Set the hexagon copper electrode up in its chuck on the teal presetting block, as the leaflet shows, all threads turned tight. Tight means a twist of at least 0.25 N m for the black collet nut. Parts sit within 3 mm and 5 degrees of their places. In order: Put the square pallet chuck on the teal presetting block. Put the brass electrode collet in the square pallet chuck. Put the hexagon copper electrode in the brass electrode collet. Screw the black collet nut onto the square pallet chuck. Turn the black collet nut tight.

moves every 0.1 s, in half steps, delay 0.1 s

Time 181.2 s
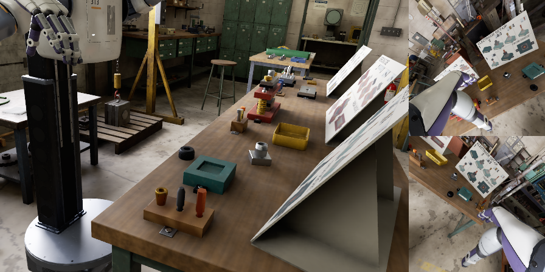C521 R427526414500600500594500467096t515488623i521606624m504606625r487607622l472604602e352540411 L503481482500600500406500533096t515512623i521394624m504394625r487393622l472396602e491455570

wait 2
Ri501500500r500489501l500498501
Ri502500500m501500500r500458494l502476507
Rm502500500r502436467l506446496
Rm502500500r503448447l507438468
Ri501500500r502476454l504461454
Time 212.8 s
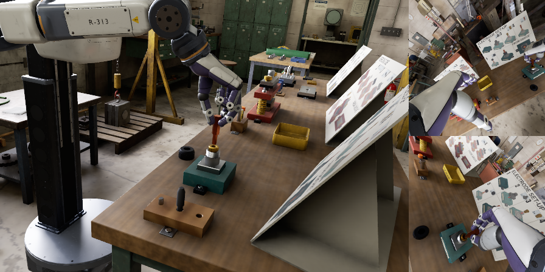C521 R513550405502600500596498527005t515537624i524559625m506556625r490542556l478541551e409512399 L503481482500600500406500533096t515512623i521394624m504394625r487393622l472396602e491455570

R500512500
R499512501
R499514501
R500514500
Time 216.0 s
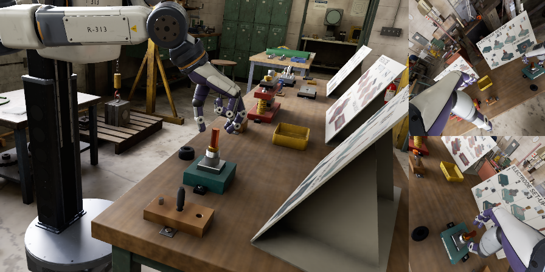C521 R513552406503600500597497523045t515517624i524578625m506578625r490540562l478540555e408514399 L503481482500600500406500533096t515512623i521394624m504394625r487393622l472396602e491455570

R459502569499464501500
R453522577500460503500r500500502l501500502
R452540579500458503500r500500502
R457552573500458503500r500500502
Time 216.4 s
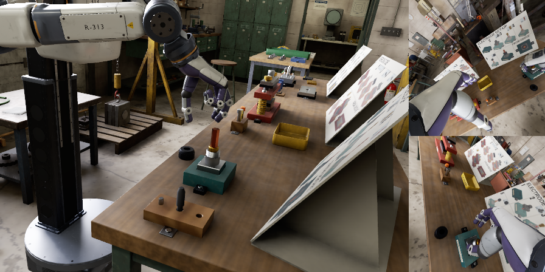C521 R505553419501600500589499545050t515514624i524579625m506579625r490540564l478539557e404514398 L503481482500600500406500533096t515512623i521394624m504394625r487393622l472396602e491455570

R466562561501460501500l500500502
R474566547501464501500r500500501e497518503
R484558529501472501500
R492544514499480501500
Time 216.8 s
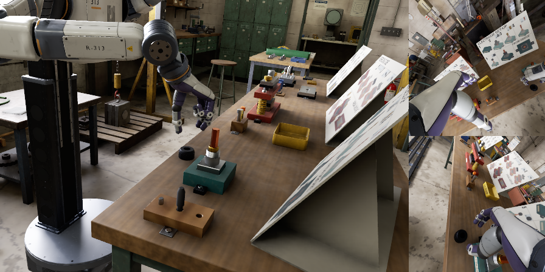C521 R499565430501600500575499566050t515514624i524579625m506579625r490540566l478539559e402518399 L503481482500600500406500533096t515512623i521394624m504394625r487393622l472396602e491455570

R497526506
R499512501500496500500
hold
hold
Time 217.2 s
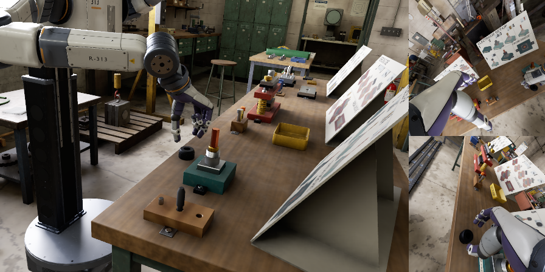C521 R499569431500600500570500571050t515514624i524579625m506579625r490540566l478539560e403520399 L503481482500600500406500533096t515512623i521394624m504394625r487393622l472396602e491455570

hold
R501524499
R500546500
R500558500
R500550500
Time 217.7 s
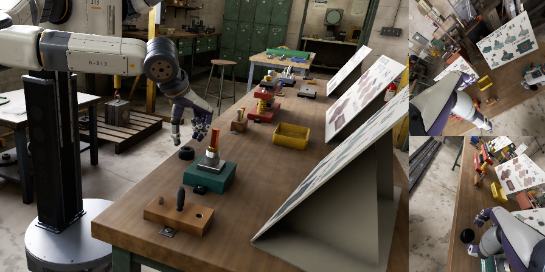C521 R499573431500600500570500571050t515514624i524579625m506579625r490540566l478539560e403521400 L503481482500600500406500533096t515512623i521394624m504394625r487393622l472396602e491455570

R501536501
R500522500
R500510500
hold
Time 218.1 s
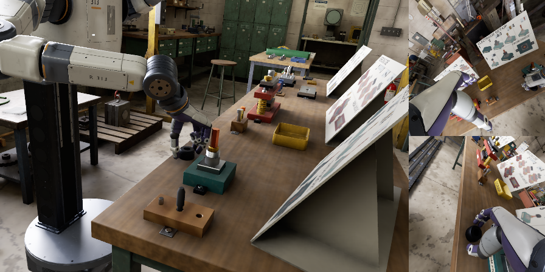C521 R499581431500600500570500571050t515514624i524579625m506579625r490540566l478539560e404524400 L503481482500600500406500533096t515512623i521394624m504394625r487393622l472396602e491455570

hold
Rt500506500i500494500m500494500
Rt500512500i500488500m500488500
Rt500505500i500495500m500495500
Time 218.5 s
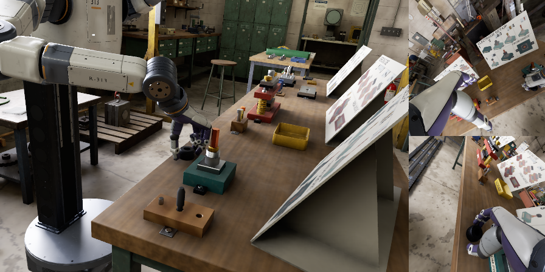C521 R499581431500600500570500571045t515516624i524577625m506577625r490540566l478539560e404525400 L503481482500600500406500533096t515512623i521394624m504394625r487393622l472396602e491455570

Rt501507499i499498500m500498499r500500499l501500499
Rt501514497i499495499m500496498r500500497l500500497
Rt502523494i498490498m500491497l501500497
Rt502522494i499488497m500490497r500500497
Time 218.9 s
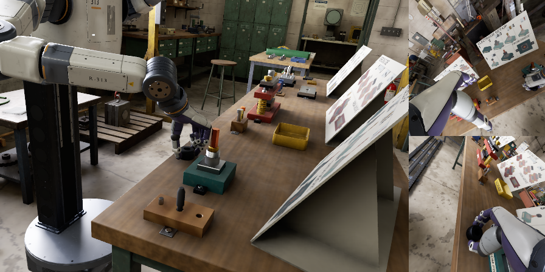C521 R499581431500600500570500571034t515523624i524573625m506572625r490540564l479539558e404525400 L503481482500600500406500533096t515512623i521394624m504394625r487393622l472396602e491455570

Rt502523494i499486497m500488497r500500497l501501498
Ri499485497m500488496l500500498
Ri498486497r500500497l500500498
Rr500500497l500500498
hold
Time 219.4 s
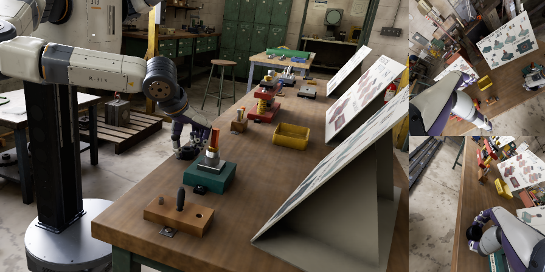C521 R499581431500600500570500571033t515523624i524571625m507571625r490540560l479540555e404525400 L503481482500600500406500533096t515512623i521394624m504394625r487393622l472396602e491455570

R500488500500498500500t502524493r500501497l500501498
R500468500500494500500
R506442494500488500500
R508420486500482500500m499489497r500501499l500501498
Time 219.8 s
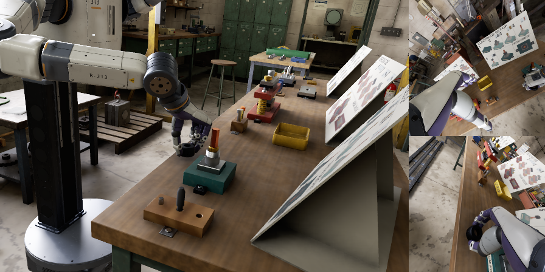C521 R499578431500600500569500573033t515523624i524572625m507571625r490541557l478541552e404524400 L503481482500600500406500533096t515512623i521394624m504394625r487393622l472396602e491455570

R518404473500476500500
R526400456500472500500e550460506
R536406443499470501500r499501499e564460514
R543412430499470501500
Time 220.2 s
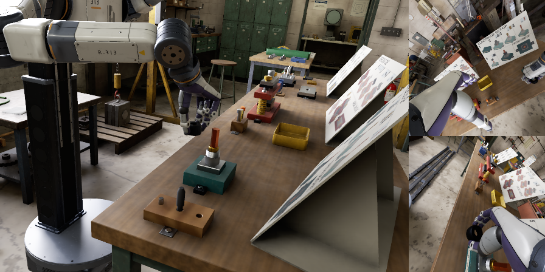C521 R502560425501600500556500583033t515523624i524572625m506570625r490542556l478542551e409519401 L503481482500600500406500533096t515512623i521394624m504394625r487393622l472396602e491455570

R547428426500472500500
R547448423500474500500
R538474434500478500500
R529502453499482501500
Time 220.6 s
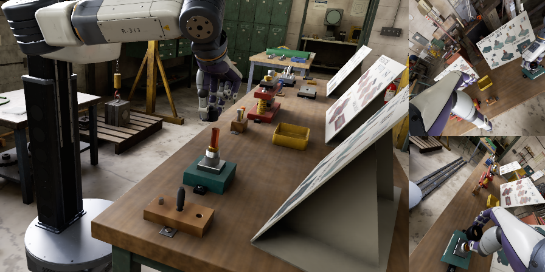C521 R511547410501600500540499592033t515523624i524572625m506570625r490542556l478542551e425512406 L503481482500600500406500533096t515512623i521394624m504394625r487393622l472396602e491455570

R518518473499488501500
hold
hold
hold
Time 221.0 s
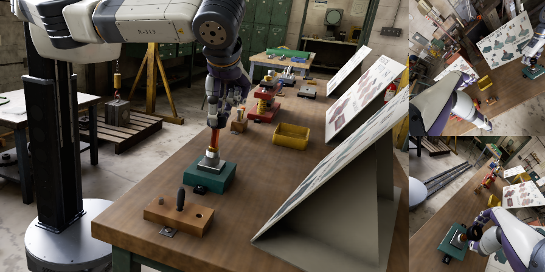C521 R514549405500600501533499594033t515523624i524572625m506570625r490542556l478542551e436508413 L504481482500600500406500533096t515512623i521394624m504394625r487393622l472396602e491455570

R499500499
R500504500
R500506500
R500508500
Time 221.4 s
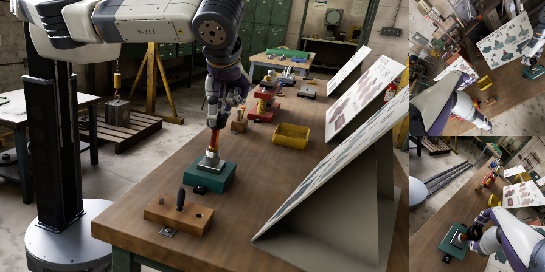C521 R514550405500600500533500594033t515523624i524572625m506570625r490542556l478542551e436508413 L503481482500600500406500533096t515512623i521394624m504394625r487393622l472396602e491455570

R500510500
R499512501
R499512501
R500510500
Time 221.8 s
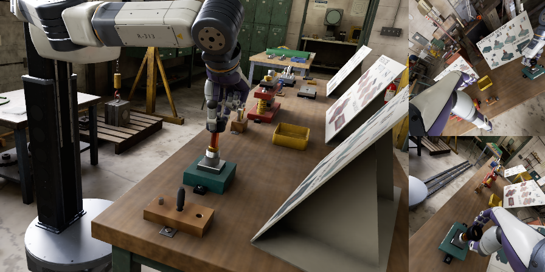C521 R514552405500600500533500594033t515523624i524572625m506570625r490542556l478542551e436509413 L503481482500600500406500533096t515512623i521394624m504394625r487393622l472396602e491455570

R500510500
R500512500
R500512500
R500512500
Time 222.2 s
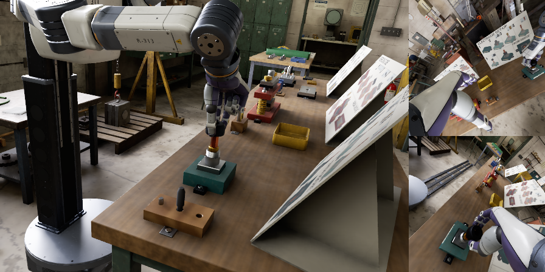C521 R514554405500600500533500594033t515523624i524572625m506570625r490542556l478542551e436511413 L503481482500600500406500533096t515512623i521394624m504394625r487393622l472396602e491455570

R500512500
R500512500
R500510500
R500510500
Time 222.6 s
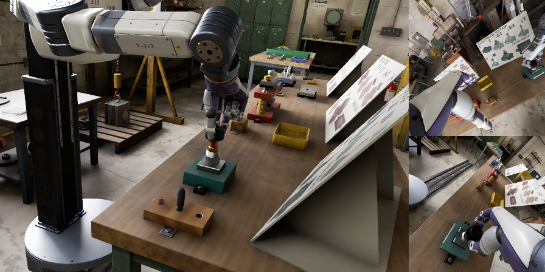C521 R514556405500600500533500594033t515523624i524572625m506570625r490542556l478542551e436512413 L503481482500600500406500533096t515512623i521394624m504394625r487393622l472396602e491455570

R500510500
R500512500
R500512500
R500512500
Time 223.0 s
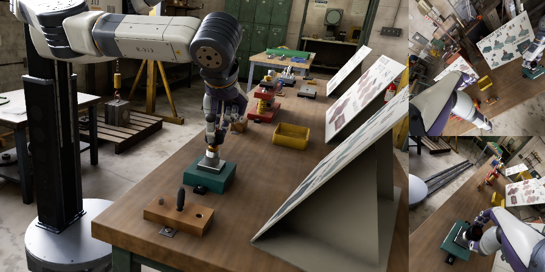C521 R514559405500600500533500594033t515523624i524572625m506570625r490542556l478542551e436513414 L503481482500600500406500533096t515512623i521394624m504394625r487393622l472396602e491455570

R500512500
R500512500
R500512500
R500510500
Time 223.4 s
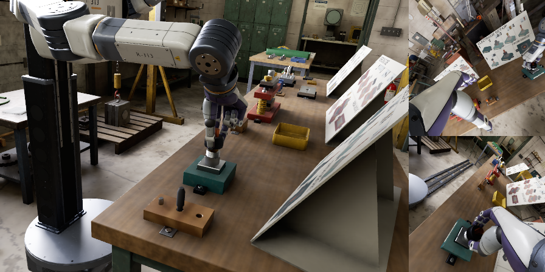C521 R514561405500600500533500594033t515523624i524572625m506570625r490542556l478542551e436514414 L503481482500600500406500533096t515512623i521394624m504394625r487393622l472396602e491455570

R500510500
R500510500
R500510500
R500510500
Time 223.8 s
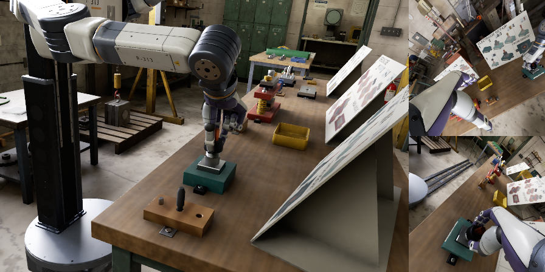C521 R514563405500600500533500594033t515523624i524572625m506570625r490542556l478542551e436515414 L503481482500600500406500533096t515512623i521394624m504394625r487393622l472396602e491455570

R500510500
R500510500
R499508499
R500500500
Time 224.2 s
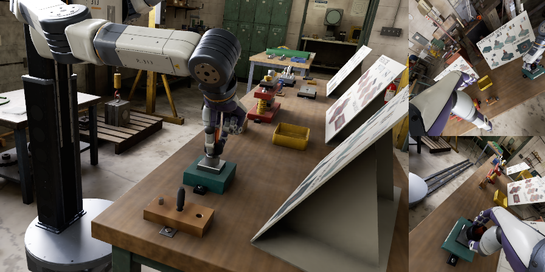C521 R514564405500600500533500594032t515524624i524572625m506570625r490542556l478542551e437516415 L503481482500600500406500533096t515512623i521394624m504394625r487393622l472396602e491455570

hold
hold
hold
hold
hold
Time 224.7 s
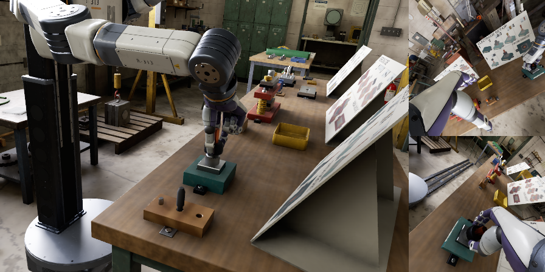C521 R514564405500600500533500594033t515524624i524572625m506570625r490542556l478542551e436516414 L503481482500600500406500533096t515512623i521394624m504394625r487393622l472396602e491455570

R499500499500514500500
R499500499500532500500
R497500497500554500500
R497500497500568500500
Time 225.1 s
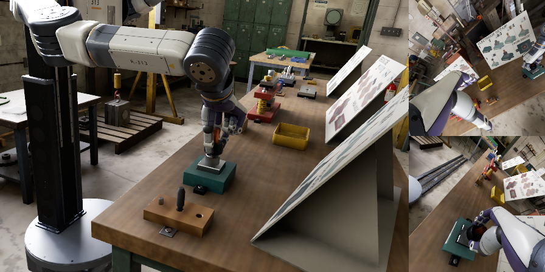C521 R514564405500600500545500589032t514524624i524572625m506570625r490542556l478542551e433517412 L503481482500600500406500533096t515512623i521394624m504394625r487393622l472396602e491455570

R497500500500564500500
R497500500500550500500
R499500499500540500500
R499500499500538500500e464494482
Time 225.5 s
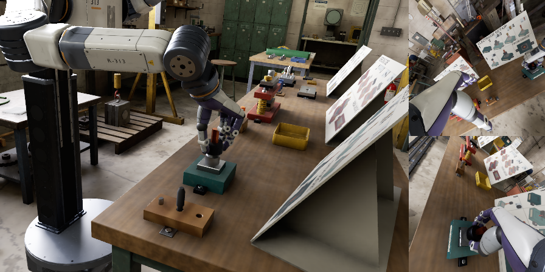C521 R514564405500600500575500566032t513524624i524571625m506571625r490542556l478542551e420520405 L503481482500600500406500533096t515512623i521394624m504394625r487393622l472396602e491455570

R499500499500538500500
R499500499500538500500
R499502499500556500500
R499500499500576500500
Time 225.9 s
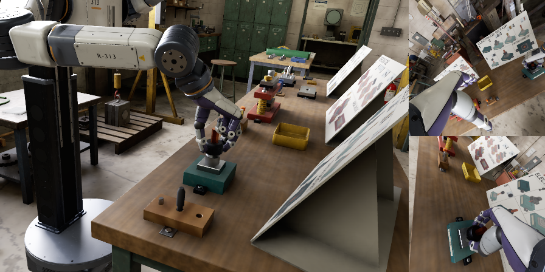C521 R514564405500600500589500545032t513524624i524571625m506571625r490542556l478542551e413519402 L503481482500600500406500533096t515512623i521394624m504394625r487393622l472396602e491455570

R499500499500588500500
R499502499500592500500
R499502499500594500500
R499502499499602501500
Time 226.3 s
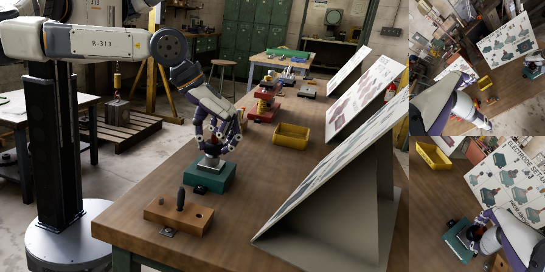C521 R513564405500600500599500489032t514524624i524572625m506571625r490542556l478542551e407517400 L503481482500600500406500533096t515512623i521394624m504394625r487393622l472396602e491455570

R499502499499608501500
R500502497500612500500
R500502497500612500500
R500500497500612500500
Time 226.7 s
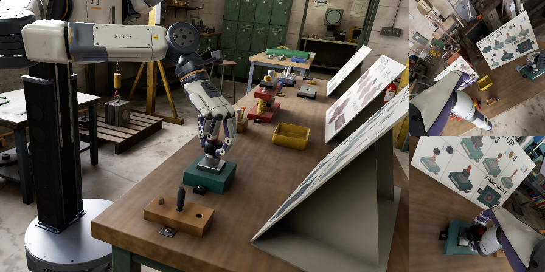C521 R513565406500600501568500427032t514524624i524571625m506570625r490542556l478542551e413519402 L503481482500600500406500533096t515512623i521394624m504394625r487393622l472396602e491455570

R501500499499608501500
R501500499499600501500e583506552
R500502497499586501500
R500500497499568501500
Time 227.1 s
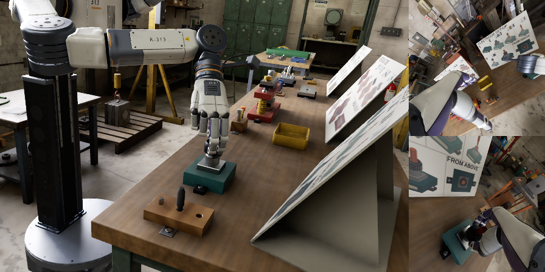C521 R514564406501600500507500400032t514523624i524571625m506570625r490542556l478542551e429522410 L503481482500600500406500533096t515512623i521394624m504394625r487393622l472396602e491455570

R499502499501548501500t503517496i499491498m500493498
R500502497501526501500t501505499i500498499m500498499
R499502496500506500500t500499500i500502500m500501500
R499500499500484500500t500497500i500504500m500504500
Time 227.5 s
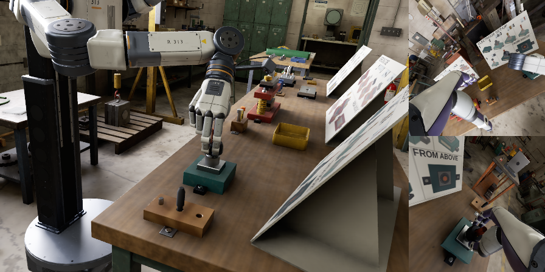C521 R514565405500600500478500402034t514521624i524571625m506570625r490542556l478542551e437522416 L503481482500600500406500533096t515512623i521394624m504394625r487393622l472396602e491455570

R499502499500466500500t500496500i500506500m500506500
R499502499500444500500t500495500m500506500r500498503l500499501e457494464
R500502500500426500500t501496500r500498506l501498505
R500498500500406500500t501498500r500499505l500498504
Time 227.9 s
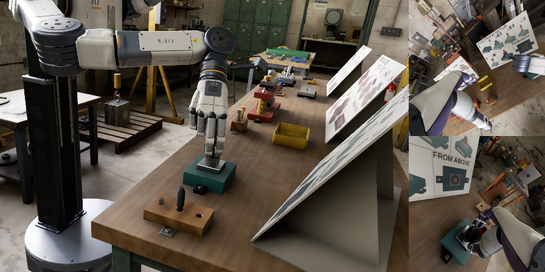C521 R513565405500600500504500400045t514516624i524577625m506576625r490541557l478541551e432522413 L503481482500600500406500533096t515512623i521394624m504394625r487393622l472396602e491455570

R500500500501396501500t501500500r500500503l501499506
R500500500501390499500r500500502e413484452
R501500501501388499500t500501500r500500502l501500504
R499498501501388499500r500500502l500500502
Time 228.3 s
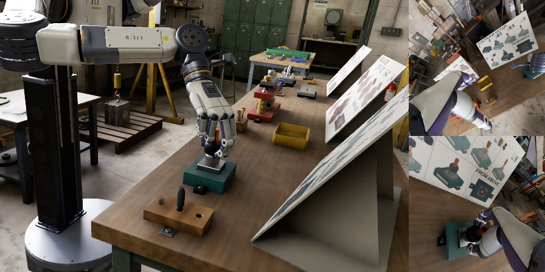C521 R513565405499600500566500425046t515516624i524577625m506577625r490540562l479539557e418520404 L503481482500600500406500533096t515512623i521394624m504394625r487393622l472396602e491455570

R501498501501388499500r500500502
R500498500501396499500r500500502l500500501e469486486
R501498499503404497500r500500502
R501498499503408497500
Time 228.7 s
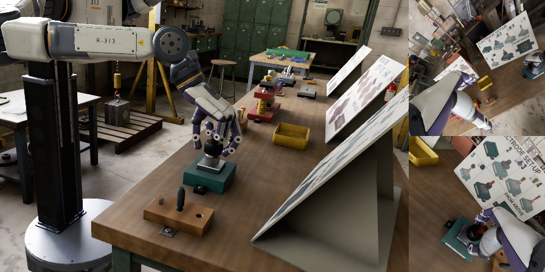C521 R513565405499600499599501487046t515516624i524577625m506577625r490540565l478539559e408518400 L503481482500600500406500533096t515512623i521394624m504394625r487393622l472396602e491455570

R503498500503408497500
R503498500501404499500
R503498500500400500500
R501500501500396500500
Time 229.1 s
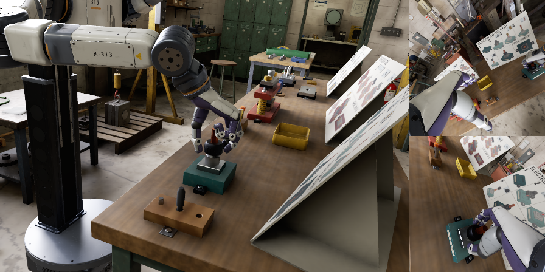C521 R513565405500600500589500547046t515516624i524577625m506577625r490540566l478539560e411519401 L503481482500600500406500533096t515512623i521394624m504394625r487393622l472396602e491455570

R501500501500402500500
R501500501500416500500t500510500i499491500m501491500
R500498500500436500500t500505500i499498501m501498500
R500498500500458500500t500502500i500499500m500499500
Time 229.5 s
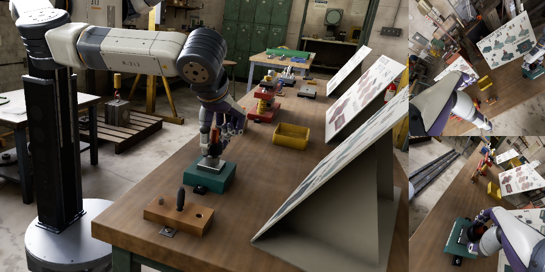C521 R514565405500600500546500589038t515520624i524573625m506573625r490540566l478539560e428518409 L503481482500600500406500533096t515512623i521394624m504394625r487393622l472396602e491455570

R499500499499478501500t500502500i500499500m500499500
Rt501512498i500493499m500493499r500500499l501500498
Rt502522495i499489498m500488497r500500497l501500497
Rt502525493i499488498m499487496
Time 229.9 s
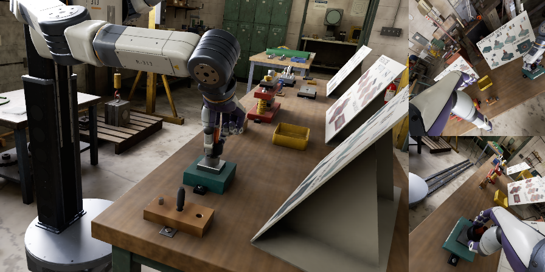C521 R513565405500600500533500594035t515523624i524572625m506573625r490540565l479539559e436516414 L503481482500600500406500533096t515512623i521394624m504394625r487393622l472396602e491455570

Ri498488497r500500497l501500497
R500500500500512500500t502525493i498487497m499486496r500500497
R500500500500526500500l501500498e463506472
R501500499500550500500r500500497l500500498
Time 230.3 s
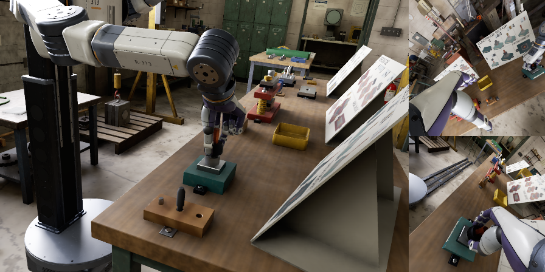C521 R513565405500600500537500593033t515523624i523571625m506572625r490540561l479539555e435516414 L503481482500600500406500533096t515512623i521394624m504394625r487393622l472396602e491455570

R500500497500570500500
R500500497499588499500r500501497l500500498
R500500497499600499500e402500452
R500500497500604497500
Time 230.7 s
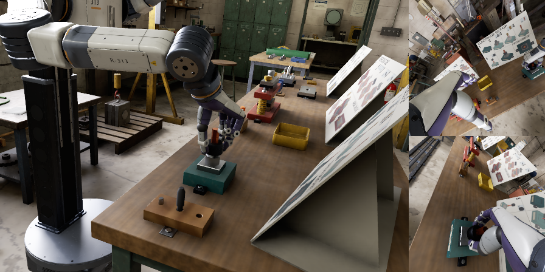C521 R513565406499600499576501566033t516524624i523571625m506571625r490541558l479540553e421519405 L503481482500600500406500533096t515512623i521394624m504394625r487393622l472396602e491455570

R500500497501600499500t501525492r500501498l500501499
R500500497501596499500
R500500497500594500500
R500500497499594499500t501525492r500501499l500501499
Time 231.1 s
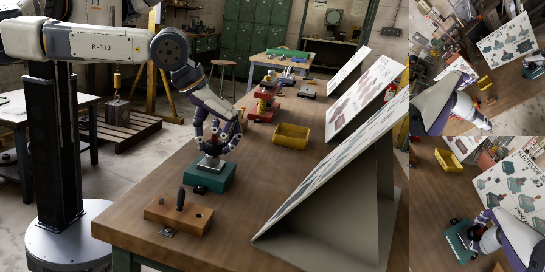C521 R513565406499600500600501506033t516524624i524571625m506572625r490542557l478540552e408517400 L503481482500600500406500533096t515512623i521394624m504394625r487393622l472396602e491455570

R500502497499602499500
R500502497500606500500
R500502497500612500500
R500502497500614500500
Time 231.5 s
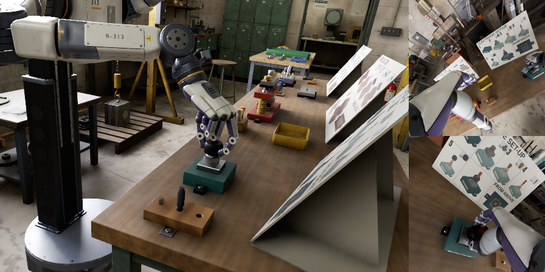C521 R514565406500600501582500443033t515524624i524571625m506572625r490542556l478541551e410517400 L503481482500600500406500533096t515512623i521394624m504394625r487393622l472396602e491455570

R499502496499614501500
R499500496499612501500
R499502496499600501500e580506549
R497502497499588501500
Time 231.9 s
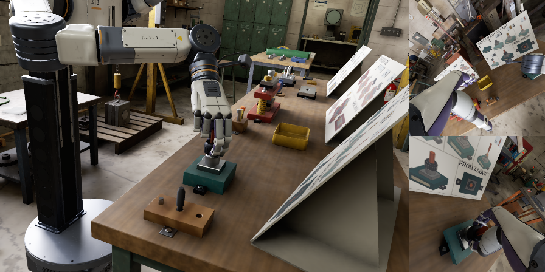C521 R514565406501600500522500403033t515523624i524571625m506571625r490542556l478541551e425520408 L504481482500600500406500533096t515512623i521394624m504394625r487393622l472396602e491455570

R496500499499568501500
R496500499499550501500t500519495i499491498m500491497
R497500497500526500500t500507499i500497500m500497499
R497500497501506501500t500499500i500501500m500501500
